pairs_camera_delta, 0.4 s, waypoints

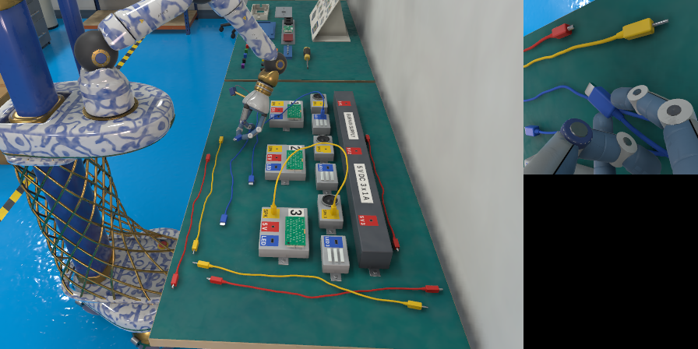R -64 -129 1394, -43 89 14, 59 16 79, 21, tips 0 29 102, 15 1 146, -12 -1 144. Base. Camera 780, -2 -80 -61

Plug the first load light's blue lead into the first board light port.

position x=+15 y=-65 z=-28 rotation rx=-0.4 ry=+17.2 rz=-13.2 grip=-15 thumb thumb_x=+0 thumb_y=+0 thumb_z=+0 index index_x=-19 index_y=-3 index_z=-10 middle middle_x=+18 middle_y=-1 middle_z=-9 | base forward=+0 left=+0 turn_left=+0.0
